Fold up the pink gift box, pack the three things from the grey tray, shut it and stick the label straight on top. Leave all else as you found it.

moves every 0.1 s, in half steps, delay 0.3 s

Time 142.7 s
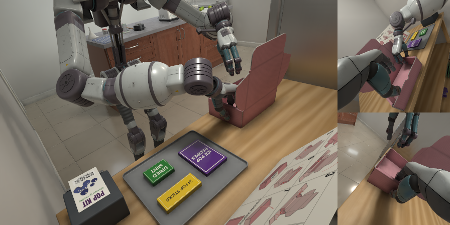C532 R540612410517599502577486562004t522549651i530572654m505573654e407572421 L551586452516595474504526597056t522480653i530404655m506403655e560576599

R487500462 L471488467492534490500
R489500462500498500500 L471486467492534490500
R489502462500498500500 L471486467492536490500
R489500462 L473486467492536488500
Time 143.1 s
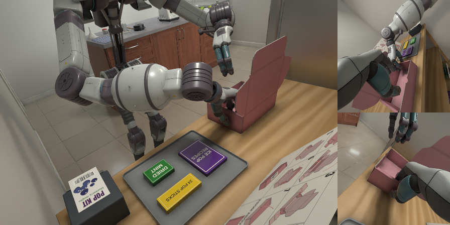C532 R538612402516599502576486564004t522549651i530572654m506573654e407570419 L545583444517592464530530591056t522480653i530404655m506403655e563573595

R489500462500498500500 L473488467492536488500
R489500464500498500500 L473488469494534488500
R493500476 L481490479496522494500
L492496490498510498500
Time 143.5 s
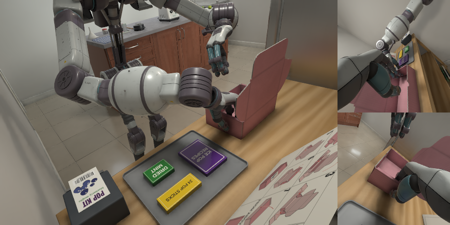C532 R536612395517599503575486565004t522549651i530572654m506573655e408568418 L539580437514588455554531578056t522480653i530404655m506403655e566569589

hold
Rt503520492i500487495m500493497
Rt502514495i500491497m500495498
Lt503498501i500496500
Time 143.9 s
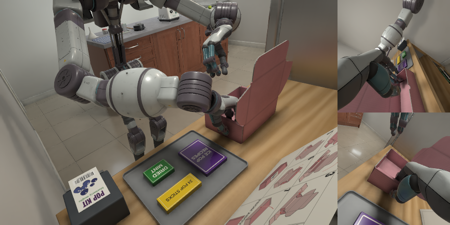C532 R534612391517599503574486566004t522549651i530572654m506573654e409567417 L535578433512586451565531569056t522480653i530404655m506403655e567567584

Lt531484500i501477498m500488502
Lt559457486i504448488m500463503
R498500500 Lt563431465i506436476m500427486
Lt534418447i506446470m501424472
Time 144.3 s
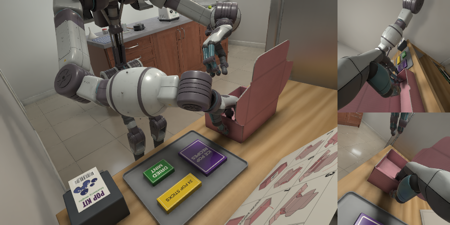C532 R535612391517599503574486565004t522548651i530573654m506573655e409567417 L536578433511586451565531569057t524479653i530402655m506403655e567567584

Lt493427447i504473481m501451475
Lt480456468i502489490m501477482
Lt486482487i501500500m500499499
Lt499504505i498539520m500528518
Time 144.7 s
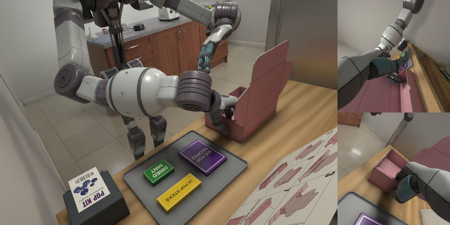C532 R534612391517599503574486565004t522548652i530573654m506573654e409567417 L536578433511586451565531569054t594403613i536333630m506325639e567567584

Lt500520520i495598509m500595520
Lt487534529i493614462m501628473
Lt474538526i495578439m501601431
Lt473528518m501544431
